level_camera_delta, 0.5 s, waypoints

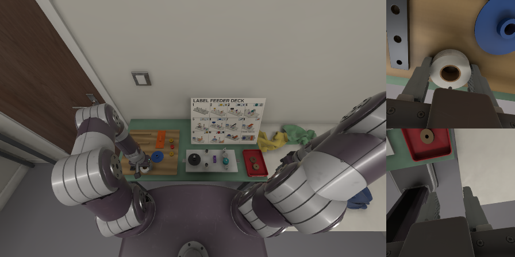R 404 637 211, 0 100 1, 100 0 1, 39. L -274 807 292, 0 100 0, 100 0 0, 57. Base. Head 0 55. Camera 1682, 0 82 57, 100 0 0

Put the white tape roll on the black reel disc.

R501500500500499500500 L500478501500499500490 E500500
